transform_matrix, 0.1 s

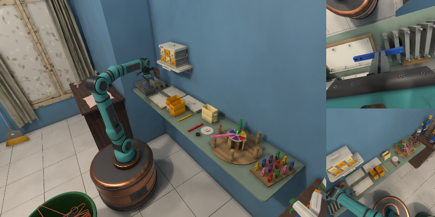R 225 476 969, -1 0 -100, -67 75 1, 4. Base. Camera 754 -1035 1718, -22 81 -55, 98 19 -11
matrix: -0.746 -0.666 -0.010 0.225 -0.666 0.746 0.004 0.476 0.005 0.009 -1.000 0.969; gripper: 0.004
base: 0.000 0.000 0.000

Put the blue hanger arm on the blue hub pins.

matrix: -0.745 -0.667 -0.004 0.263 -0.667 0.745 -0.001 0.403 0.003 0.002 -1.000 0.967; gripper: 0.000
